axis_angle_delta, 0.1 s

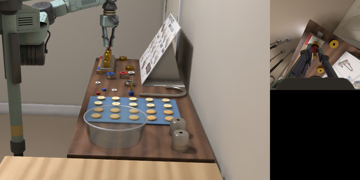R 773 271 98, 0 0 -100, 99 -13 0, 19. Base. Camera -377 -1419 558, 59 74 -33, 79 -61 5

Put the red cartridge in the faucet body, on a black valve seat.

position: 0.1 -0.1 -0.5; rotation: 0.39 0.92 0.01 0.1; gripper: 1.3
